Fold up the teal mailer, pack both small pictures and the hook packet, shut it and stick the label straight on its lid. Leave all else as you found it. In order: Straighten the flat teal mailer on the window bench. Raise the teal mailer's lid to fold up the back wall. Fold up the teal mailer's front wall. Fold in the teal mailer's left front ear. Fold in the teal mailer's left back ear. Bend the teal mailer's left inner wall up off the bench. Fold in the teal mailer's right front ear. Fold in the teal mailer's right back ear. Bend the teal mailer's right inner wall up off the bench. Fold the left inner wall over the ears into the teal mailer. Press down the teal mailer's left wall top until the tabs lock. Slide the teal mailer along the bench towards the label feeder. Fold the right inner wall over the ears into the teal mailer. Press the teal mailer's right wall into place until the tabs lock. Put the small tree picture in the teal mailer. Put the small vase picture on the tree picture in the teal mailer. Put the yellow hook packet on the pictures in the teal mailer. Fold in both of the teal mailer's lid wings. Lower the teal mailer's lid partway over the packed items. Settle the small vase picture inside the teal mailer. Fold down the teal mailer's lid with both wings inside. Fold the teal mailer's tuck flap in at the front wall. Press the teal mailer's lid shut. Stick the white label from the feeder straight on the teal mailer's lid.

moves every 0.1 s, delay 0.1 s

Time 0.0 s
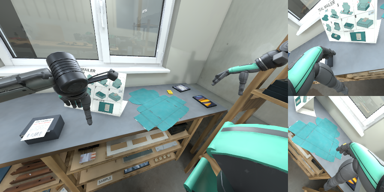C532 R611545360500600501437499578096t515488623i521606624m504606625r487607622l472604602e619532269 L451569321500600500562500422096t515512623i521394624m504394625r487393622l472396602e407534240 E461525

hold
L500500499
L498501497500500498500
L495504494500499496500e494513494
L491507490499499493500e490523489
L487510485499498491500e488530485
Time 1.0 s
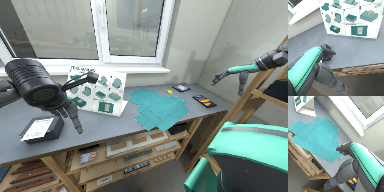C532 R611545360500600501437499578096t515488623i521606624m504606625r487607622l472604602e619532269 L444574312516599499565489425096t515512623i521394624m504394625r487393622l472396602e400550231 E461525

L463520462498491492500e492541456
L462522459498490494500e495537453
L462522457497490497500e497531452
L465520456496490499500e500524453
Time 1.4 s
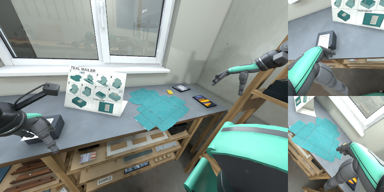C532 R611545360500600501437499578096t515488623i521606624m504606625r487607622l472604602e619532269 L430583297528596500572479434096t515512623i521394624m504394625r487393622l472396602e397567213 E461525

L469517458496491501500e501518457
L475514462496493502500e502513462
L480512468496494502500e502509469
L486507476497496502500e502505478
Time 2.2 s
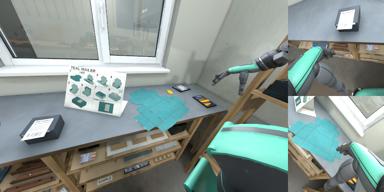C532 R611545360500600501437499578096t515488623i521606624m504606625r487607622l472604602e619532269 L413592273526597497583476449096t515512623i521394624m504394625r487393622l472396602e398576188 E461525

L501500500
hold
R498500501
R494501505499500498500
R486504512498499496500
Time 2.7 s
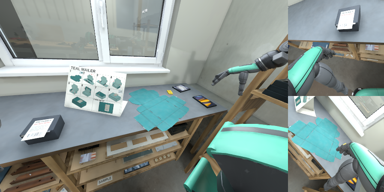C532 R611545360500600501437499578096t515488623i521606624m504606625r487607622l472604602e619532269 L413592273526597497583476449096t515512623i521394624m504394625r487393622l472396602e398577188 E461525

R475507519498499494500e497498519
R464511526498498492500e495499524
R453514530498498490500e492498531
R443519533498497488500e488498537
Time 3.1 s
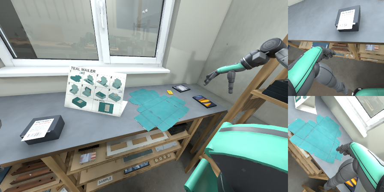C532 R602548367508600498436506577096t515488623i521606624m504606625r487607622l472604602e617532276 L413593273526597497583476449096t515512623i521394624m504394625r487393622l472396602e398577188 E461525

R432523534500496488500e485502541
R420527533503495488500
R409530527505493489500
R399535520507491492500
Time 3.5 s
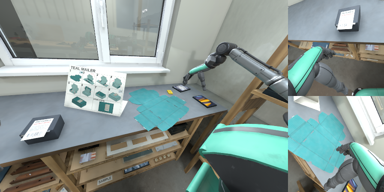C532 R576556381525597498435518574096t515488623i521606624m504606625r487607622l472604602e611531293 L413592273526597497583476449096t515512623i521394624m504394625r487393622l472396602e398577188 E461525

R391537510508490495500
R384539498510488499500
R380538484510487503500
R379535469509486508500
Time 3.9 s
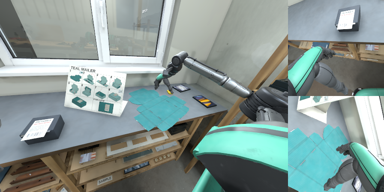C532 R533571387532594512427517566096t515488623i521606624m504606625r487607622l472604602e598537312 L413592273526597497583476449096t515512623i521394624m504394625r487393622l472396602e398577188 E461525

R381530455508485512500e456533528
R387523442506485516500e455536522
R397516433503485519500e458537515
R408507428501486521500e461534509
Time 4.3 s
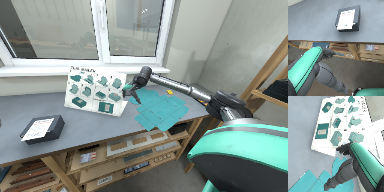C532 R484584371515595527414499551096t515488623i521606624m504606625r487607622l472604602e579550324 L413592273526597497583476449096t515512623i521394624m504394625r487393622l472396602e398577188 E461525

R421499426499487522500e464533504
R434493428497489521500
R448489434496490519500
R460486444496492517500
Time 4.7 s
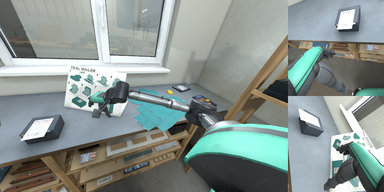C532 R450584342482595526410474535096t515488623i521606624m504606625r487607622l472604602e563563326 L413592273526597497583476449096t515512623i521394624m504394625r487393622l472396602e398577188 E461525

R471487455496494514500
R481489467496495510500
R489493479497497506500
R496497491499499503500
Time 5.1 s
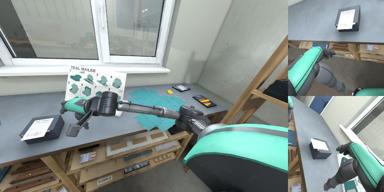C532 R436579322462591518414458529096t515488623i521606624m504606625r487607622l472604602e555570325 L413592273526597497583476449096t515512623i521394624m504394625r487393622l472396602e398577188 E461525

hold
hold
hold
R500499500e497513493
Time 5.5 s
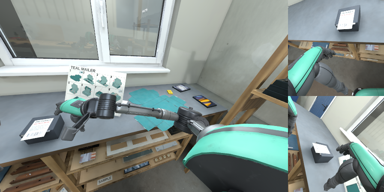C532 R435579319459590517415456528096t515488623i521606624m504606625r487607622l472604602e554571325 L413592273526597497583476449096t515512623i521394624m504394625r487393622l472396602e398577188 E461525

Re493527485
Re489536478
R500500500500500500500e487537475
Re485537471
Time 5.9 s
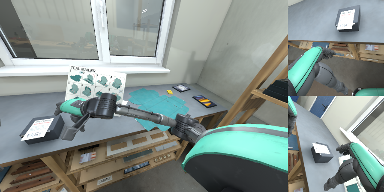C532 R435578319459590517415456528096t515488623i521606624m504606625r487607622l472604602e552580320 L413592273526597497583476449096t515512623i521394624m504394625r487393622l472396602e398577188 E461525

Re482535468
Re479533465
Re477530462
Re475527460
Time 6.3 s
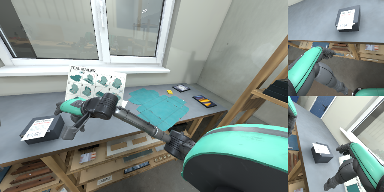C532 R435579319459590517415456528096t515488623i521606624m504606625r487607622l472604602e545594307 L413592273526597497583476449096t515512623i521394624m504394625r487393622l472396602e398577188 E461525

R500499500e473523458
Re471519456
Re472513458
Re482507473
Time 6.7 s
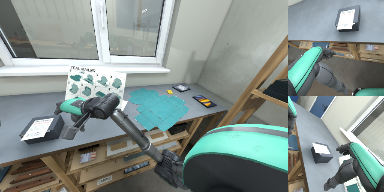C532 R435579320459590517415456528096t515488623i521606624m504606625r487607622l472604602e534604290 L413592273526597497583476449096t515512623i521394624m504394625r487393622l472396602e398577188 E461525

hold
hold
hold
B501499499
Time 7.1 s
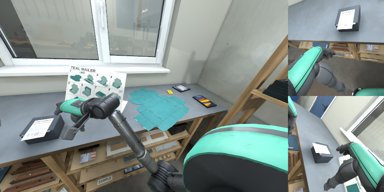C532 R435579320460590517415456528096t515488623i521606624m504606625r487607622l472604602e530606283 L413592273526597497583476449096t515512623i521394624m504394625r487393622l472396602e398577188 E461525

B503493494
B507485486
B511474476
B516465467
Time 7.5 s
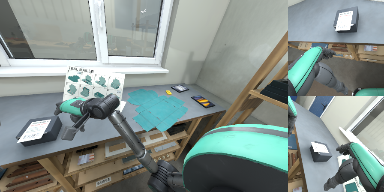C532 R435578320460590518414456528096t515488623i521606624m504606625r487607622l472604602e530606284 L413592273526597498583476449096t515512623i521394624m504394625r487393622l472396602e399577189 E461525

B519456460
L501499502500500500500 B522450454
B524444448
B525439443
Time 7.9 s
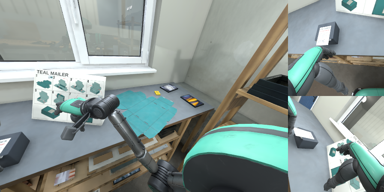C532 R435579320460590517415456528096t515488623i521606624m504606625r487607622l472604602e530606283 L413592273526596497583476449096t515512623i521394624m504394625r487393622l472396602e398577188 E461525

R501500501 L502500501 B526435440
B527433438
B528433438
B527434439
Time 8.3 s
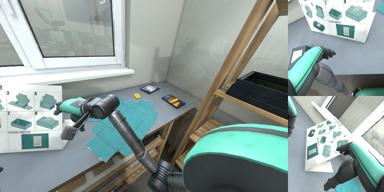C532 R435579320460590517415456528096t515488623i521606624m504606625r487607622l472604602e530606283 L413592273526596497583476449096t515512623i521394624m504394625r487393622l472396602e398577188 E461525

B526437441
B524441445
B523446450
B520453456
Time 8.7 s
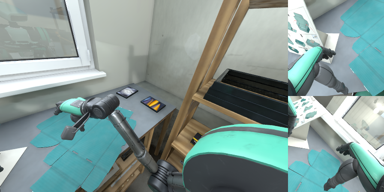C532 R435579319460590517415456528096t515488623i521606624m504606625r487607622l472604602e530606282 L413592273526597497583476449096t515512623i521394624m504394625r487393622l472396602e398577187 E461525

B517461463
B514470471
B510479480
B506488489
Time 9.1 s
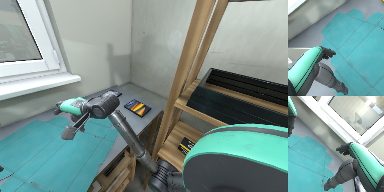C532 R434579319459590517415456528096t515488623i521606624m504606625r487607622l472604602e529606282 L413592273526597497583476449096t515512623i521394624m504394625r487393622l472396602e397577187 E461525

hold
hold
hold
hold
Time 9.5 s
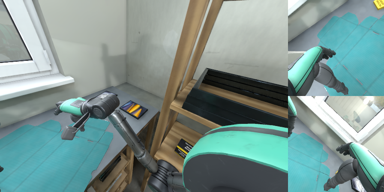C532 R435579320459590517415456528096t515488623i521606624m504606625r487607622l472604602e530606283 L413592273526597497583476449096t515512623i521394624m504394625r487393622l472396602e398577188 E461525

hold
E502501
E518507
E548518
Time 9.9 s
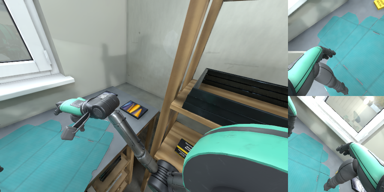C532 R435579320460590517415456528096t515488623i521606624m504606625r487607622l472604602e530606283 L413592273526597497583476449096t515512623i521394624m504394625r487393622l472396602e398577188 E461525

E583532
E613544
E629550
E626549
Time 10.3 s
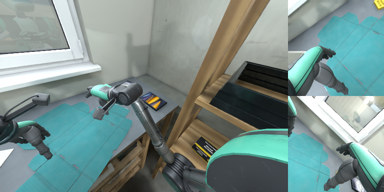C540 R461576335465590527425456549096t515488623i521606624m504606625r487607622l472604602e543603274 L428590295524597491567476429096t515512623i521394624m504394625r487393622l472396602e391574217 E476531

E606541
E570527
hold
hold
